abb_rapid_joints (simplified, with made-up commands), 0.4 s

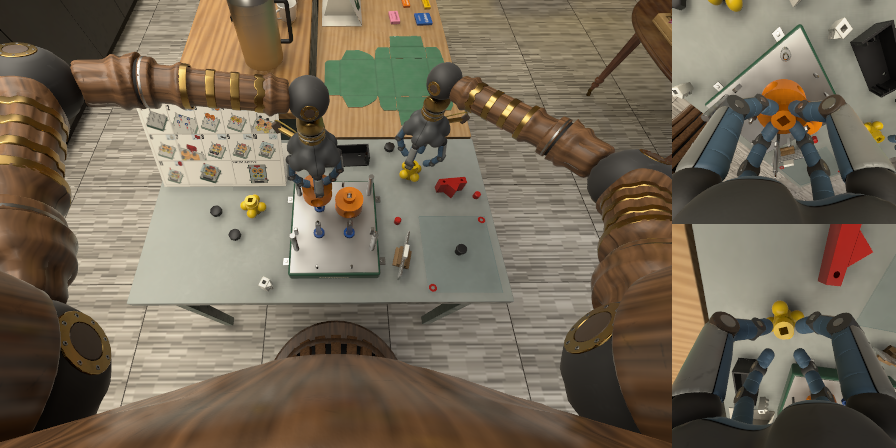R joints 47 65 -95 87 65 -84 -104, 720 -259 104, 0 0 -100, -83 56 0, 51, tips 0 -35 179, 36 0 178, 0 35 179, -36 0 179. L joints 33 83 -107 114 76 -78 -86, 565 54 191, 0 0 -100, 98 18 0, 29, tips 0 23 178, 24 0 178, 0 -25 178, -24 0 178. Torso joints 463. Base. Head 0 64. Camera 101 -1 886, 43 0 -90, 0 -100 0
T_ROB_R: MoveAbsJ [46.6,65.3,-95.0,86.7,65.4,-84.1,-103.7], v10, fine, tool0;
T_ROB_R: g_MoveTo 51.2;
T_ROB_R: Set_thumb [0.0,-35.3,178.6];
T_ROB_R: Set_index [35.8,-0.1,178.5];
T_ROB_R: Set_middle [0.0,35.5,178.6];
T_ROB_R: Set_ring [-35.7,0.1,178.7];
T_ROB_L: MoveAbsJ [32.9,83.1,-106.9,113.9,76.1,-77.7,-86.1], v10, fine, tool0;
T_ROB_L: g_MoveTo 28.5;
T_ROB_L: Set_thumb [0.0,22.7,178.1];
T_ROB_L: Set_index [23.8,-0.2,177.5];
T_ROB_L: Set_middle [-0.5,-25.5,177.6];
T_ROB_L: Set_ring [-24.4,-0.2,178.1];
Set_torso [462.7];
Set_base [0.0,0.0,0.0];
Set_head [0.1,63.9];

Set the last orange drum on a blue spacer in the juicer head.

T_ROB_R: Set_thumb [0.0,-35.4,178.6];
T_ROB_R: Set_index [36.0,-0.1,178.5];
T_ROB_R: Set_middle [0.0,35.6,178.6];
T_ROB_R: Set_ring [-35.3,0.1,178.6];
T_ROB_L: MoveAbsJ [32.7,81.6,-108.3,112.9,74.4,-76.8,-86.2], v50, fine, tool0;
T_ROB_L: g_MoveTo 14.0;
T_ROB_L: Set_thumb [0.0,-1.0,163.4];
T_ROB_L: Set_index [-8.7,0.0,156.8];
T_ROB_L: Set_middle [-1.0,7.3,156.8];
T_ROB_L: Set_ring [9.6,1.5,157.0];
Set_base [0.0,-0.1,0.0];
